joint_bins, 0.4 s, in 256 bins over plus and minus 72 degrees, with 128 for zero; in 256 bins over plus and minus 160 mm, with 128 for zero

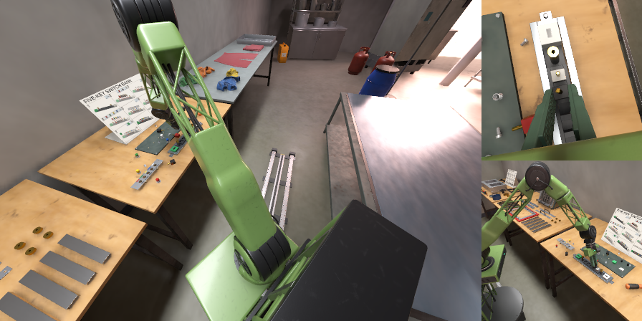R joints 5 42 107 -54 32 99, 864 -181 37, 13 -45 -88, -86 -50 13, 21. Torso joints 556. Base. Camera -1 141 676, 50 -46 -74, -68 -74 0

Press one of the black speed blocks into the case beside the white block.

128 129 127 130 128 126 29 128 128 128 128
